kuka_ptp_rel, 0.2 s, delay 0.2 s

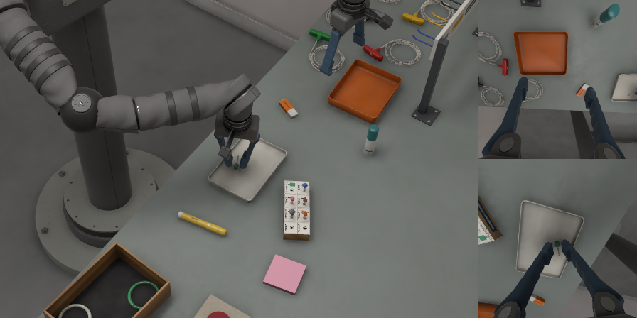R joints 69 6 -78 68 105 -109 -33, 569 33 34, -3 4 -100, -79 -62 0, 19. L joints 71 52 -61 84 122 -127 77, 582 389 161, 0 0 -100, 8 -100 0, 124. Camera 1396 -809 1581, -42 44 -79, 70 72 2

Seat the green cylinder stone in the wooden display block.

R: PTP_REL {A1 -0.41, A2 -0.08, A3 -0.11, A4 -0.31, A5 -0.64, A6 0.58, A7 0.44}
R: GRIP(13.7)
